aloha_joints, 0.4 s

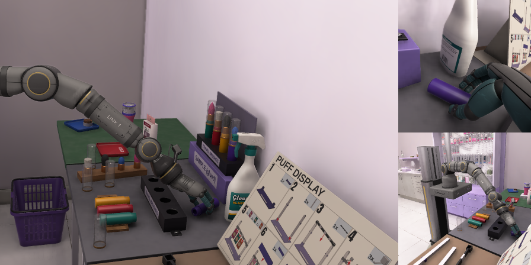R joints 16 77 -11 48 -17 7 74, 707 -242 22, 47 19 -86, 47 -88 7, 34, tips 13 16 104, 18 63 106, 3 63 105. Torso joints 519. Base. Camera 254 -1316 623, 35 88 -32, 94 -34 9
[0.276, 1.350, -0.190, 0.846, -0.301, 0.115, 1.292, 0.42, 0.013, 0.016, 0.104, 0.018, 0.063, 0.106, 0.003, 0.063, 0.105, 0.519, 0.000, 0.000, 0.000]

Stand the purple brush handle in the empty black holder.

[0.274, 1.360, -0.196, 0.838, -0.299, 0.113, 1.295, 0.33, 0.013, 0.021, 0.104, 0.018, 0.057, 0.106, 0.003, 0.058, 0.105, 0.519, 0.000, 0.000, 0.000]
